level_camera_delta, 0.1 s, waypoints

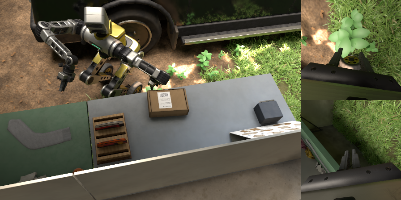R -502 1399 871, -38 74 -55, 42 67 61, 9. L 125 1792 1158, 5 100 1, -69 4 -73, 50. Base. Camera 2146, 4 87 50, 100 -5 0

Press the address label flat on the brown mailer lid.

R500500500500499500540 L500488500500500499520 B500500500
